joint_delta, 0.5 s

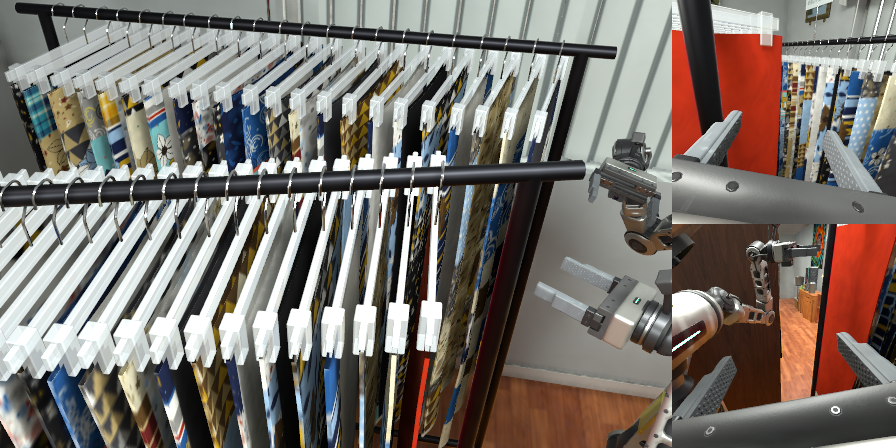R joints 31 30 4 133 -62 78 -32, 288 -88 1263, -8 99 -7, 97 9 22, 110. L joints 33 57 41 139 -105 84 13, 355 332 1388, 97 -23 1, -23 -96 -17, 88. Torso joints 478. Camera 340 1058 2000, 37 -69 -62, -88 -47 0

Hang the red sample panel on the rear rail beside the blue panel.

R492509516498505507495500 L516458444479506368281475
